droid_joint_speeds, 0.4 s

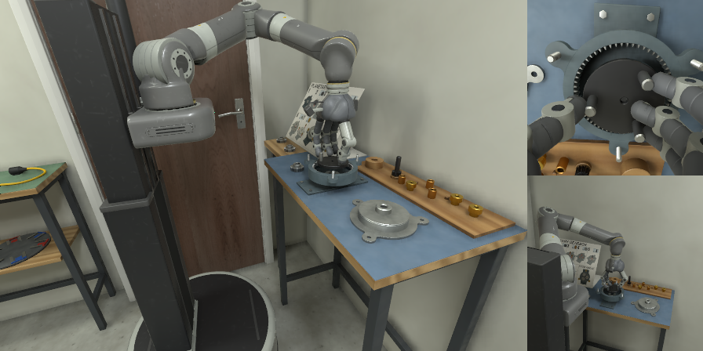R joints -50 70 -78 120 -79 -83 42, 513 -70 100, 0 -1 -100, -11 99 -1, 44, tips 0 -41 175, 30 43 178, 0 26 176, -30 42 178. Torso joints 861. Camera 176 -758 372, 15 90 -41, 98 -19 -7

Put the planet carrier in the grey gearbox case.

[0.06, -0.01, 0.05, 0.00, 0.04, -0.01, -0.05, 0.81, 0.000, 0.000, 0.000, 0.000, 0.000, 0.000, 0.000, 0.000, 0.000, 0.000, 0.000, 0.000, 0.000]
